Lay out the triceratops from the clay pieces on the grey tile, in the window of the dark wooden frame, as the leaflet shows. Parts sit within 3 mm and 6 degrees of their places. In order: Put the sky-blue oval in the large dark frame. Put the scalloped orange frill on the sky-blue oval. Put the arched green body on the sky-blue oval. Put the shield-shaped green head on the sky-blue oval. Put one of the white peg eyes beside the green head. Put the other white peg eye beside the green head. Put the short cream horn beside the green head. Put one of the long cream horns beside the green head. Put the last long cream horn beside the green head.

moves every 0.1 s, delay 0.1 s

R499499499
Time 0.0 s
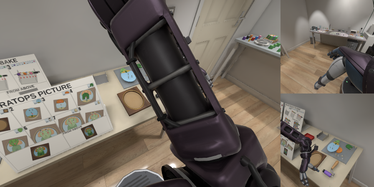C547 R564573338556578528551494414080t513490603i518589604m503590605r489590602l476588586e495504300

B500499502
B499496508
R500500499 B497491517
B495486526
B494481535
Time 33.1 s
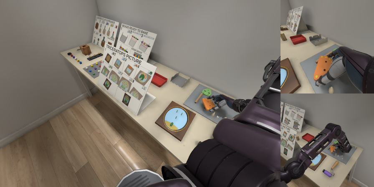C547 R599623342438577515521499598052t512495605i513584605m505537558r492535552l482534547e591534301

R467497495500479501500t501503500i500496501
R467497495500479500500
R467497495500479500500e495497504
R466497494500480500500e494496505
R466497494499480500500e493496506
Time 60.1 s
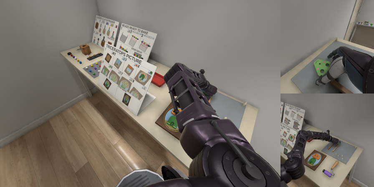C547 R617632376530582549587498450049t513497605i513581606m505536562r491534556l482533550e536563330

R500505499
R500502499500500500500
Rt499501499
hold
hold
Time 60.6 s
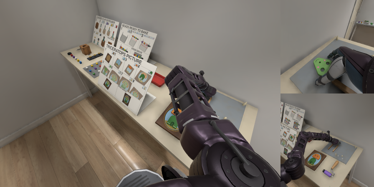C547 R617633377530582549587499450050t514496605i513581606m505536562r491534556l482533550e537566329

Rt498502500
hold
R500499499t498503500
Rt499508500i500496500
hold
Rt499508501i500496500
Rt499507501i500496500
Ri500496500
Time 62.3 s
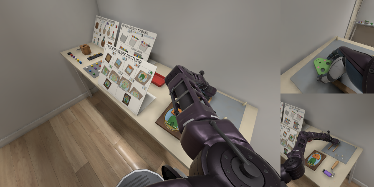C547 R617633377530582549587499450037t514505605i512573605m505537559r492534552l482533547e537566329

hold
R500495499
R500490499
R498483498500497500500t500505500
R496480495500494500500
R493483492501489500500
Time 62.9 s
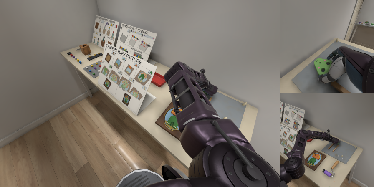C547 R616628376527582550588499453036t513506605i512573605m505537558r492534552l482533547e535559330

R491489490500485499500
R488495489500481499500
R488497489500480500500
R488498488500480500500
R488498488500480500500
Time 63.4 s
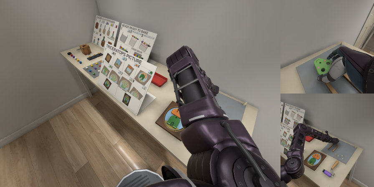C547 R611625372513582556598499479036t513506605i512573605m505537558r492534552l482533547e535549330

R487498489500479500500t501504500i500496500e519478496
R487498489500479500500
R488498489500480501500
R488499489500480501500
R488498489500480500500
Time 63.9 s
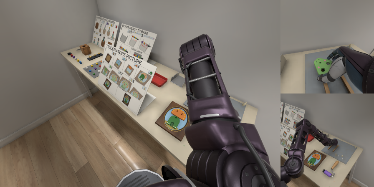C547 R604625366490582557598499518036t513506605i512573605m505537558r492534552l482533547e545538328

R487498489500479500500
R487498489500480500500e519495495
R488498489500479500500
R488498490500480500500
R488498490500480501500
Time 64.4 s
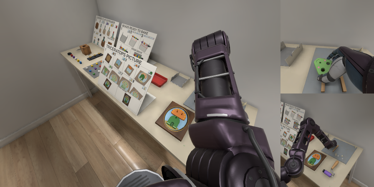C547 R597625361472582550586498552036t513506605i512573605m505537558r492534552l482533547e552536326

R487498490500480501500
R487498490500479500500
R487498490500479500500
R487498491500479500500e512504497
R487499491500480500500e515501495
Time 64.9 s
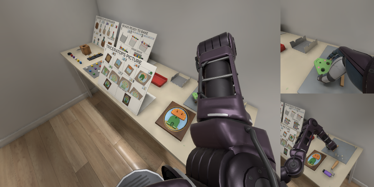C547 R590624356456582536562499578036t513506605i512573605m505537558r492534552l482533547e556537325

R488499490500480500500e519496492
R487498490500480500500e523492489
R486497490500479501500e525490487
R486498491500479501500e523491487
R487498491500479500500e521495488
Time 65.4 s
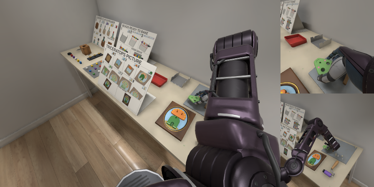C547 R583623351445582518531499595036t513506605i512573605m505537558r492534552l482533547e567533320

R487498491500480500500e516496490
R486498491500480500500e514497491
R485498491500480500500e509500495
R486498491500480500500e507500496
R486498491500479500500e507500496
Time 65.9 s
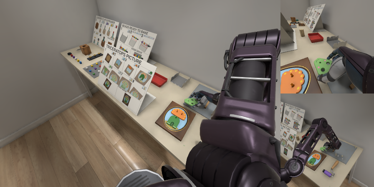C547 R576623346443582499496499600036t513506605i512573605m505537558r492534552l482533547e572532317

R486498491500480500500e505501497
R485498491500479500500e505501497
R484498491500479500500e503501498
R485498491500479500500e500502501
R485498491499480500500e500502501
